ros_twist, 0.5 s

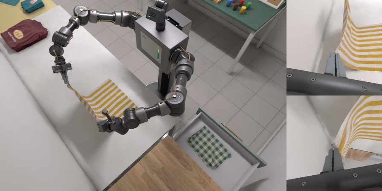R 729 -176 1140, 32 65 -69, -90 -2 -43, 2. L 721 210 1140, 32 -71 -63, -90 -2 -43, 2. Base. Camera 757 710 2197, -29 -39 -88, -77 64 -3

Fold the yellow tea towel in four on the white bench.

right_twist: {linear: {x: 0.000, y: 0.000, z: 0.000}, angular: {x: 0.00, y: 0.00, z: 0.00}}
right_gripper: {position: 0.001}
left_twist: {linear: {x: 0.001, y: 0.000, z: -0.001}, angular: {x: -0.01, y: -0.01, z: 0.00}}
left_gripper: {position: 0.000}
cmd_vel: {linear: {x: 0.000, y: 0.000}, angular: {z: 0.000}}
